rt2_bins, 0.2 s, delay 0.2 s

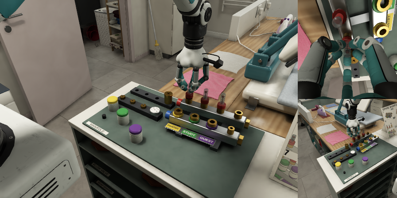R 689 -69 127, -1 0 -100, -36 93 0, 22, tips 0 -19 147, 18 -6 147, 11 16 146, -11 16 147, -19 -6 147. Base. Camera 40 -318 538, 69 46 -56, 53 -85 -3

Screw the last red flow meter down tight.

0 128 128 127 128 128 190 241 128 129 128 126 129 128 126 126 128 130 125 128 130 129 128 128 128 128
